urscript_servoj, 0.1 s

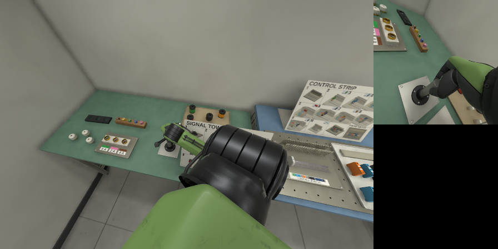R joints -12 22 127 -83 37, 403 -274 123, 0 0 -100, 90 -44 0, 9, tips 16 30 125, 15 63 125, 6 45 69, -10 42 62. Torso joints 767. Base. Head -52 54. Camera 95 -59 753, 36 -46 -81, -79 -61 0
servoj([-0.2035, 0.3767, 2.2112, -1.4495, 0.6419])
rq_move(230)
set_thumb([0.016, 0.030, 0.125])
set_index([0.015, 0.063, 0.125])
set_middle([0.006, 0.045, 0.069])
set_ring([-0.010, 0.042, 0.062])
set_torso([0.767])
set_base([0.000, 0.000, 0.0000])
set_head([-0.9085, 0.9424])

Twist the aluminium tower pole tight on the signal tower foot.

servoj([-0.2056, 0.3767, 2.2127, -1.4496, 0.6432])
rq_move(221)
set_thumb([0.017, 0.027, 0.124])
set_index([0.015, 0.068, 0.125])
set_middle([0.006, 0.045, 0.068])
set_ring([-0.010, 0.042, 0.061])
set_base([0.000, 0.000, 0.0003])
set_head([-0.9062, 0.9419])
